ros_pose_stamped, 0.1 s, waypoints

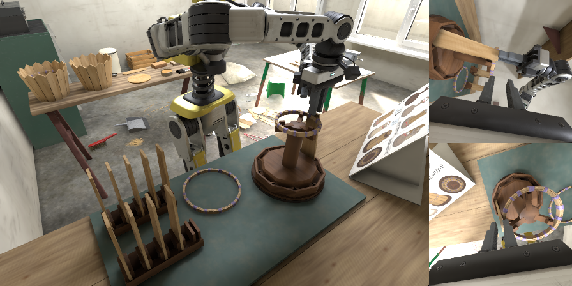R 471 -47 229, 1 3 -100, -22 -98 -4, 14. L 393 37 233, 40 -92 0, 0 0 100, 26. Base. Camera 702 -682 568, -57 57 -59, 72 70 -1
right_pose: {position: {x: 0.4705, y: -0.0473, z: 0.2289}, orientation: {x: -0.994, y: 0.110, z: -0.003, w: 0.017}}
right_gripper: {position: 0.0139}
left_pose: {position: {x: 0.3929, y: 0.0373, z: 0.2333}, orientation: {x: 0.692, y: 0.143, z: 0.144, w: 0.693}}
left_gripper: {position: 0.0258}
base: {forward: 0.0000, left: 0.0000, turn_left: 0.000}

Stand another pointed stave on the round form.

right_pose: {position: {x: 0.4701, y: -0.0479, z: 0.2318}, orientation: {x: -0.994, y: 0.110, z: 0.000, w: 0.016}}
left_pose: {position: {x: 0.3933, y: 0.0368, z: 0.2335}, orientation: {x: 0.691, y: 0.146, z: 0.142, w: 0.693}}
base: {forward: -0.0002, left: 0.0000, turn_left: 0.000}
